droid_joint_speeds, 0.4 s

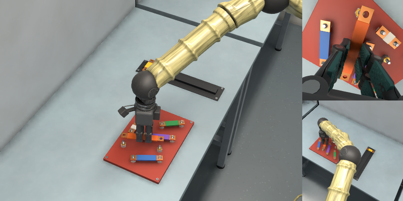R joints 104 -16 56 63 -57 -65 39, 751 349 77, -1 0 -100, 46 -89 0, 21. Torso joints 708. Base. Camera 203 1202 1289, 37 -59 -72, -83 -55 3

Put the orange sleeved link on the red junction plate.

[-0.03, -0.05, -0.02, -0.05, 0.03, 0.02, 0.09, 0.89, 0.000, 0.000, 0.000, 0.000]
